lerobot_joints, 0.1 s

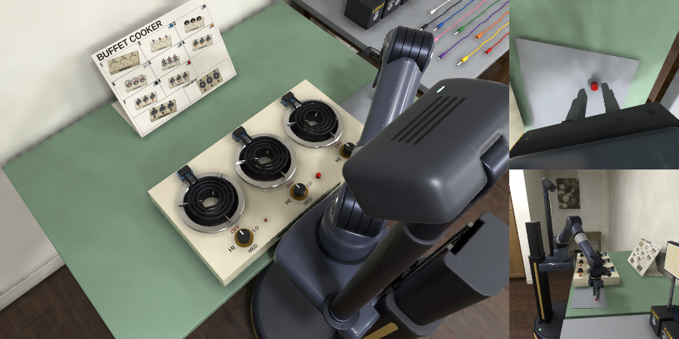R joints 60 64 58 0 58 -84, 347 -505 39, 0 1 -100, 40 -91 -1, 30. Torso joints 530. Base. Camera -62 429 1118, 37 -33 -87, -66 -75 0
{"j1.pos": 60.4, "j2.pos": 64.4, "j3.pos": 58.5, "j4.pos": 0.0, "j5.pos": 57.5, "j6.pos": -84.2, "grip.pos": 27, "t1.pos": 530.3, "forward.pos": 0.0, "left.pos": 0.0, "turn_left.pos": 0.0}

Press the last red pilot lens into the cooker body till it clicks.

{"j1.pos": 60.3, "j2.pos": 65.8, "j3.pos": 58.4, "j4.pos": 0.0, "j5.pos": 56.2, "j6.pos": -84.1, "grip.pos": 27, "t1.pos": 530.4, "forward.pos": 0.1, "left.pos": 0.1, "turn_left.pos": 0.0}
